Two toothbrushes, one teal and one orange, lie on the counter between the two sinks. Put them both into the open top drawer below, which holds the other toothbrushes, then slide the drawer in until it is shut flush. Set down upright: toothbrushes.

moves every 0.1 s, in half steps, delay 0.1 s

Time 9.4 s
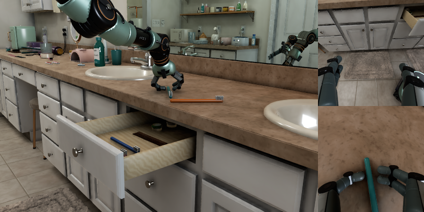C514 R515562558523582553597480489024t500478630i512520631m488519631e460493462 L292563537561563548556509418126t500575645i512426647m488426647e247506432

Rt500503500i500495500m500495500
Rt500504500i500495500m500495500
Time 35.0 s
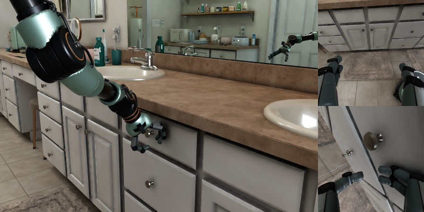C514 R500601503546581536581445520029t500476629i512522630m488523631e449515416 L292563537561563548556509418126t500575645i512426647m488426647e247506432

R504498502
R504500502
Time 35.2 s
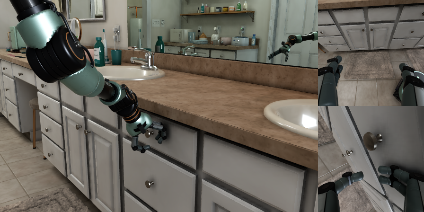C514 R500601503546581536581445520029t500476629i512522630m488523631e449515416 L292563537561563548556508418126t500575645i512426647m488426647e247506432

R506500504
Ri500504502
R506500504
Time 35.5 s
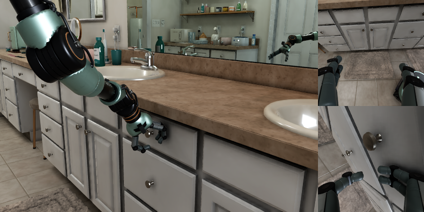C514 R500601503546581537581445520028t500476629i512521630m488523631e449515417 L292563537561563548556509418126t500575645i512426647m488426647e247506432

R500500500
Ri500506503
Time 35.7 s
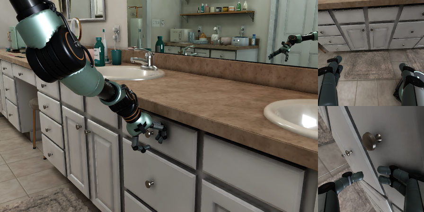C514 R500601503547581537581444519028t500476629i512520630m488523631e449515417 L292563537561563548556509418126t500575645i512426647m488426647e247506432

hold
hold
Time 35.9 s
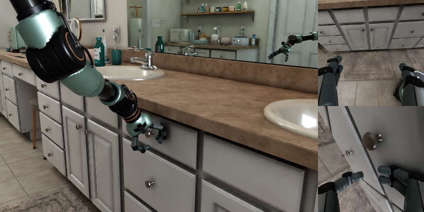C514 R500601503546581537581445520029t500476629i512522631m488523631e449515416 L292563537561563548556508418126t500575645i512426647m488426647e247506432

Ri500505501
hold
R494498496t500493501i500513501m500507500
R478496482t500488505i500524508m500516508
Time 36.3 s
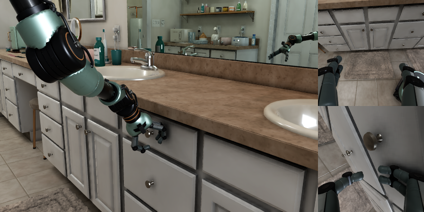C514 R500601503546581537581445520029t500476629i512522631m488523631e449515416 L292563537561563548556508418126t500575645i512426647m488426647e247506432

R455492465t500485511i500525511m500514510
R433482447t500487511i500513508
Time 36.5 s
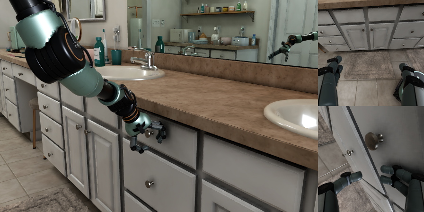C514 R498601502546581537581445520042t500471630i512532634m488528632e448515414 L292563537561563548556508418126t500575645i512426647m488426647e247506432

R425470441i500501504m500506505
R427460441i500495502
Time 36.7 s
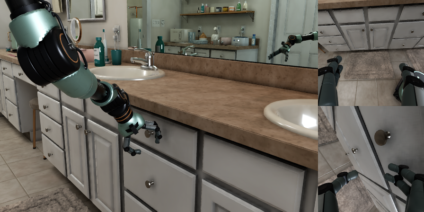C514 R492599497546581536581445520063t500462638i512547641m488537640e446515407 L292563537561563548556508418126t500575645i512426647m488426647e247506432

R435458449m500503502
R451464463
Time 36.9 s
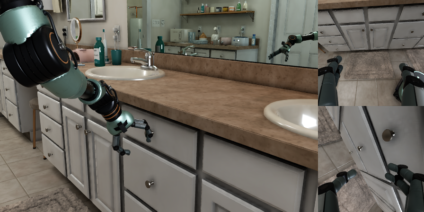C514 R484595491546581536581445520066t500458642i512544642m488540642e444514398 L292563537561563548556509418126t500575645i512426647m488426647e247506432

R468472475
R486486488i500499500
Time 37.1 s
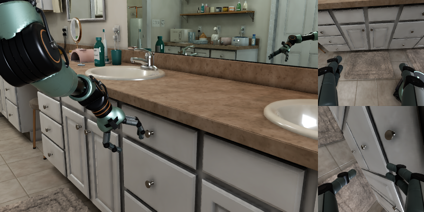C514 R478591486546581536581445520066t500458642i512542643m488541643e443513392 L292563537561563548556509418126t500575645i512426647m488426647e247506432

hold
hold
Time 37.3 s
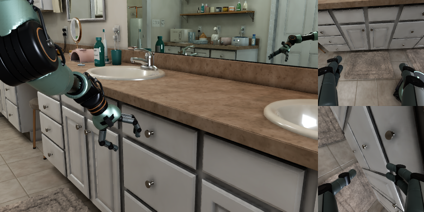C514 R476590485546581536581445520066t500458642i512542643m488541643e442512390 L292563537561563548556509418126t500575645i512426647m488426647e247506432

hold
hold
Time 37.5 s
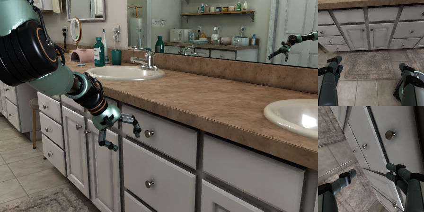C514 R476590485546581536581445520066t500458642i512541643m488541643e442512390 L292563537561563548556509418126t500575645i512426647m488426647e247506432

hold
hold
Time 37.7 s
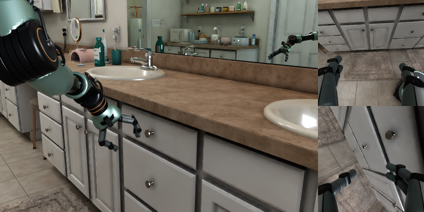C514 R476590485546581536581445520066t500458642i512541643m488541643e442512391 L292563537561563548556509418126t500575645i512426647m488426647e247506432

hold
hold
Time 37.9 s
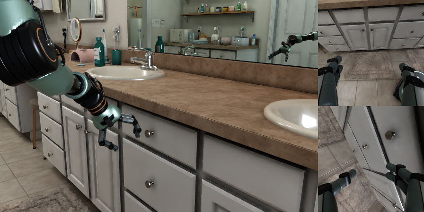C514 R476590485546581536581445520066t500458642i512541643m488541643e442512391 L292563537561563548556509418126t500575645i512426647m488426647e247506432

hold
hold
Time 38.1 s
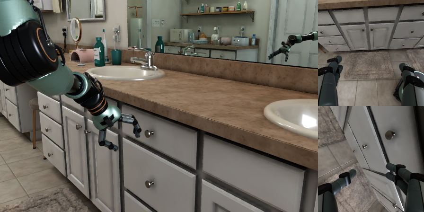C514 R476590485546581536581445520066t500458642i512541643m488541643e442512391 L292563537561563548556509418126t500575645i512426647m488426647e247506432

done
